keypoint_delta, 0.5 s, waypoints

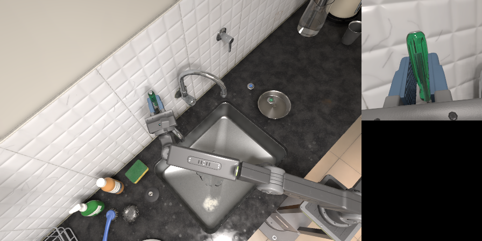R -185 671 364, -28 -33 90, 96 -1 29, 18. Camera 1914, -13 91 39, 99 14 0

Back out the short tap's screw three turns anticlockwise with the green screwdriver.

R538506520447503463405504465
